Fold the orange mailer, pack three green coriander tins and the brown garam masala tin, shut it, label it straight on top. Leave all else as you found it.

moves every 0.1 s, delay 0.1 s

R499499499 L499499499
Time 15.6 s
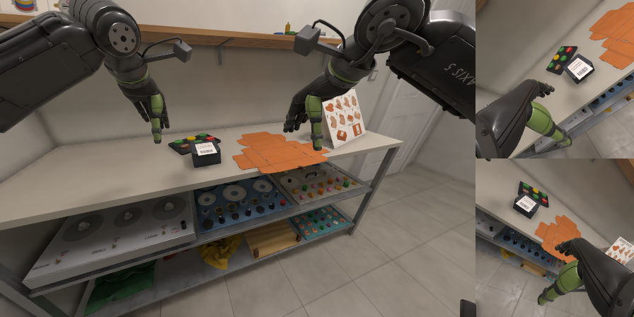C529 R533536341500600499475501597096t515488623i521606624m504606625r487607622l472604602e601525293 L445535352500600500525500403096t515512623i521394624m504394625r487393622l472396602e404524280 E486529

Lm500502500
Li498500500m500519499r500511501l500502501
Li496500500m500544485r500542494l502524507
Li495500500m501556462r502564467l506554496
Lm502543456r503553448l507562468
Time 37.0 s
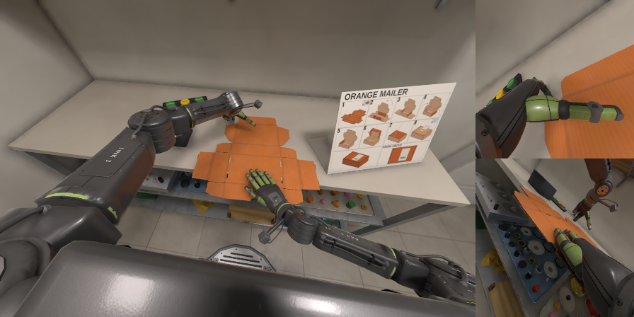C554 R517652311484594532458465583033t555604574i527646593m504657598r482647594l460625583e605608245 L489636403499600501515501401096t605512576i517426608m504374616r490460566l479461560e444571322 E508554

Rt499500501i500491511m502482517r501491511l500498502 L500501500t507495489m500495499
Ri500491511m502482517r502490511 Lt506495489m500495499
Ri500492510m502482518r502489512 L499500500t505495490
Ri500491510m502482517r501491510 Lm500496499
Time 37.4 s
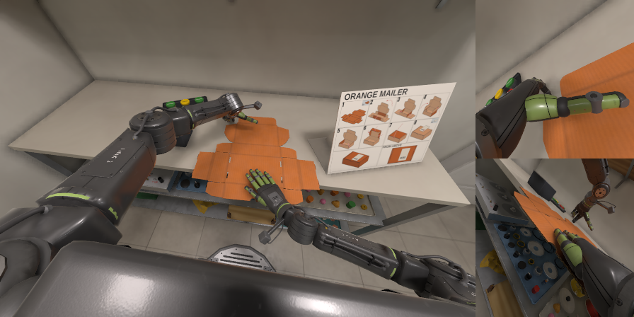C554 R517652312484593533457464583032t555604575i527645595m504655599r482646596l460623585e605609245 L489637403499600501515501401094t615506561i517426608m504368615r490460566l479461560e444572322 E508554

Rt500500499i500491510m502482517r502491510 L499501500m500496499
Ri500490510m502481517 L499503500m500496498
Rt501500499i500491509m503481517 L500504500m500496498
Ri500490510m503481517r502490510 L500504500m500496498
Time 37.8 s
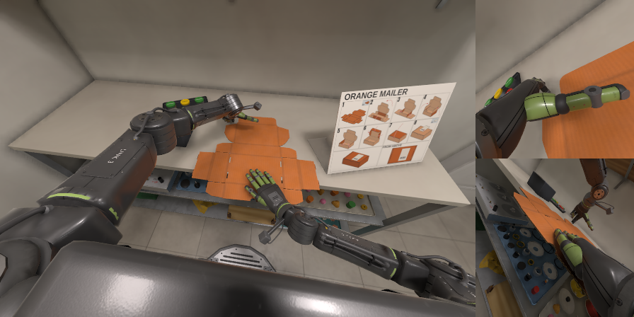C554 R517651312484593533458463583030t555604574i527644597m504654601r482645598l460623585e605609245 L489639403499600501515501401093t618502555i517426608m504363613r490460566l479461560e444572322 E508554

Ri500492508r502492508 L499504499m501497499
R502518495i500492507 L499504499m501498500
Ri500492507m503482516r502492508 L499499500m502499501
Ri500493506
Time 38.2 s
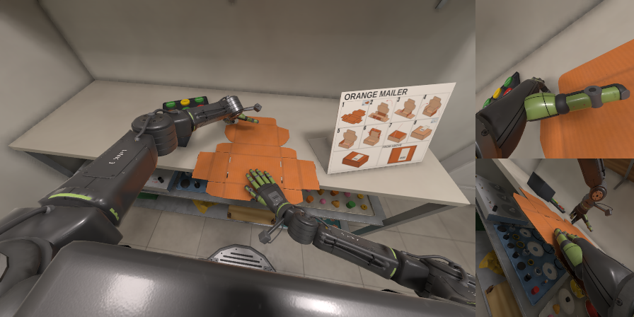C553 R517651312484593533458463583029t556604574i527643598m504653602r482644598l460623585e605609245 L490640403499600502515502401095t618502555i517426608m504358611r490460566l479461560e444573322 E508554

Ri500494505r502492507 Lm502499500
Ri500495504 Lm500496497
Ri500496503 Lm499494495
Ri500497502m503482517 Lm498493494
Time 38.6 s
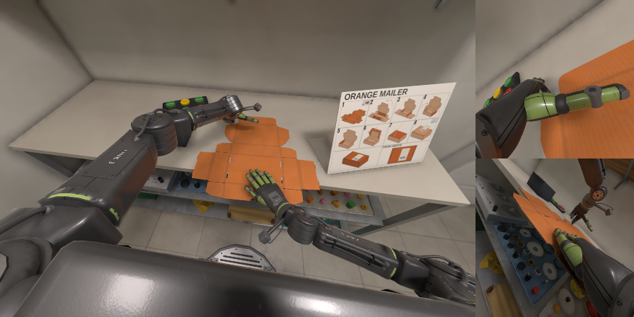C554 R517651312484593533458463583030t556604574i527643597m504653602r482644598l460623585e605609245 L489639403499600501515501401096t618502555i517426608m505355610r490460566l479461560e444573322 E508554

Ri500497501r502492508 Lm499495496
Ri500498500 L499499498
R502517495i500498500 L499499497m500500501
R502516495i500497501m503480518r502491509 L499499497m500501501
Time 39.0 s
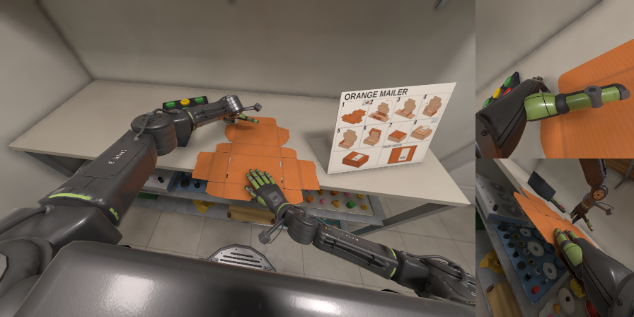C554 R517652312484593533457464583031t556604574i527645594m504655600r482645597l460623585e605609245 L489639402499600501515501401096t618502555i517426608m504349605r490460566l479461560e444573322 E508554

Ri500500499 L500499497499500499500
Ri500497504 L500499496
Rm503479519 L500499496
Ri499496505m503479519r502490510 L500499497
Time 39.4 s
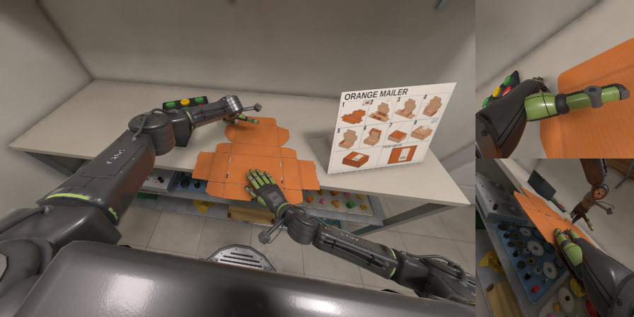C554 R517652312485593533457464583031t556604574i527645593m505655600r483646596l460623585e604609245 L490639401500600500515500401096t618502555i517426608m504350606r490460566l479461560e443573322 E508554

Ri499496505 L500499497
Ri499496505r502490511 L500499496
Ri499496505m502478519 L500500496
Ri499496506 L500500496
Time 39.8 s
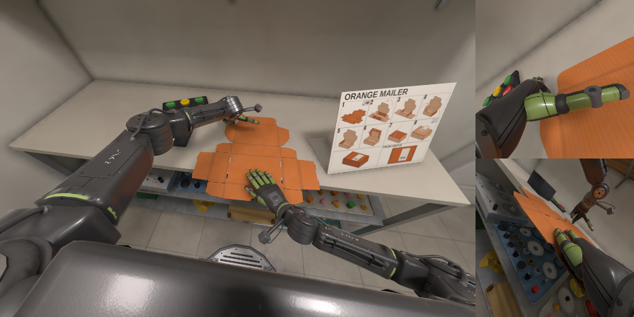C554 R517651312485593533458464583031t556604574i527644595m505655600r483645597l460623585e604609245 L490639400500600500515500401096t618502555i516423608m504350606r490460566l479461560e442573322 E508554

Rm502477519 L500500495
Rr501490509 L500500495
Ri499495505r501491509 L499499500
Ri499495505r501491509 L499500501
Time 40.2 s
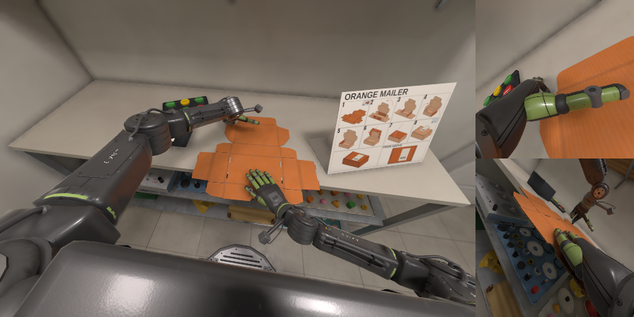C554 R517651312484593533457464583030t556604574i527644596m504654601r482645598l460623585e605609245 L490639399500600500515500401096t618502555i516421609m504350606r490460566l479461560e441573321 E508554

Rm503478519r502491509
Ri500495506m503477519
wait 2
Rm503477520 L500498499
L501495499
L501493498
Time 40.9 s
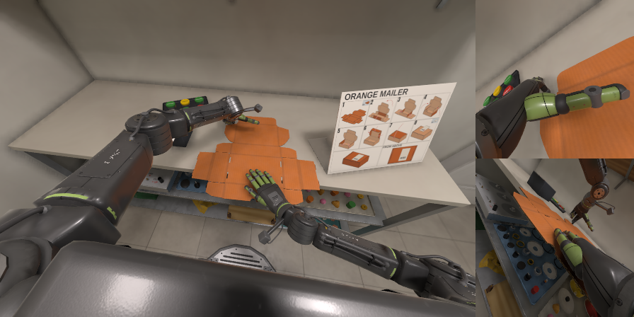C554 R517651312484593533457464583030t556604574i527644596m504654601r482644598l460623585e605609245 L490639399500600500515500401096t618502555i516423609m504350606r490460566l479461560e441573322 E508554

Ri500494506r502491508 L501493498
L500493498
Rr502492508 L500492498
Rr502491509 L501492498
